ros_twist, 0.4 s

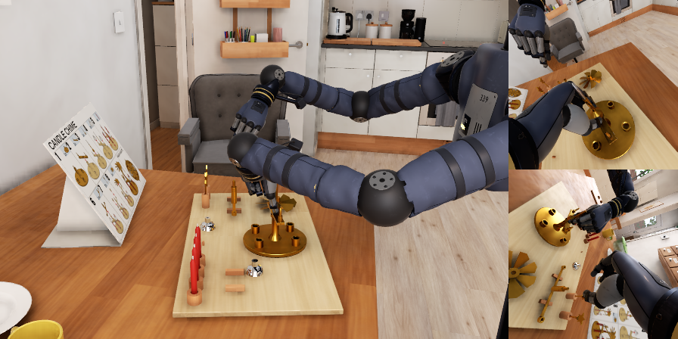R 627 -236 185, 43 3 -90, 9 99 8, 19, tips 15 23 124, 16 70 125, 7 43 75, -10 40 66, -21 39 59. L 544 -38 110, -27 -6 -96, 0 100 -7, 8, tips 16 -31 124, 15 -64 126, 7 -45 63, -10 -43 56, -22 -42 51. Base. Camera 582 1019 592, 1 -94 -35, -100 -1 1

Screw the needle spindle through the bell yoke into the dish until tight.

right_twist: {linear: {x: 0.000, y: 0.000, z: 0.000}, angular: {x: 0.00, y: 0.00, z: 0.00}}
right_gripper: {position: 0.019}
right_thumb: {thumb_x: 0.000, thumb_y: 0.000, thumb_z: 0.000}
right_index: {index_x: 0.000, index_y: 0.000, index_z: 0.000}
right_middle: {middle_x: 0.000, middle_y: 0.000, middle_z: 0.000}
right_ring: {ring_x: 0.000, ring_y: 0.000, ring_z: 0.000}
right_little: {little_x: 0.000, little_y: 0.000, little_z: 0.000}
left_twist: {linear: {x: -0.001, y: 0.000, z: 0.000}, angular: {x: -0.01, y: 0.00, z: -0.55}}
left_gripper: {position: 0.000}
left_thumb: {thumb_x: 0.000, thumb_y: 0.000, thumb_z: 0.000}
left_index: {index_x: 0.000, index_y: 0.000, index_z: 0.000}
left_middle: {middle_x: 0.000, middle_y: 0.000, middle_z: 0.000}
left_ring: {ring_x: 0.000, ring_y: 0.000, ring_z: 0.000}
left_little: {little_x: 0.000, little_y: 0.000, little_z: 0.000}
cmd_vel: {linear: {x: 0.000, y: 0.000}, angular: {z: 0.000}}
